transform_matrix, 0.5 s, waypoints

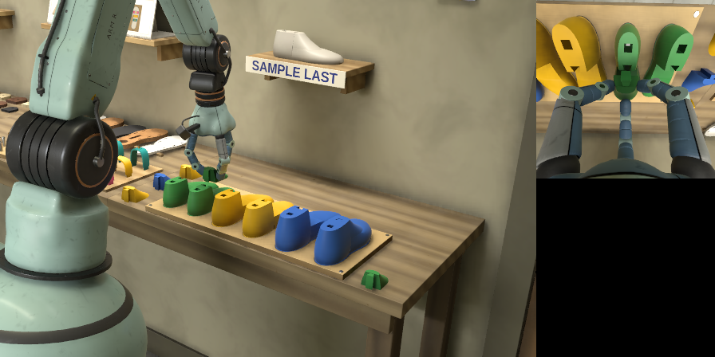R 384 58 93, 12 0 -99, 48 87 6, 30, tips 0 -26 146, 22 13 146, -15 9 143. Base. Camera -596 -747 552, 77 53 -35, 57 -82 3
matrix: -0.867 0.483 0.118 0.384 0.487 0.873 0.003 0.058 -0.101 0.060 -0.993 0.093; gripper: 0.030; thumb: 0.000 -0.026 0.146; index: 0.022 0.013 0.146; middle: -0.015 0.009 0.143
base: 0.000 0.000 0.000

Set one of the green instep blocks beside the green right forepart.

matrix: -0.863 0.496 0.092 0.383 0.498 0.867 -0.005 0.058 -0.082 0.042 -0.996 0.086; gripper: 0.015; thumb: 0.000 -0.020 0.144; index: 0.017 0.006 0.143; middle: -0.014 0.008 0.143
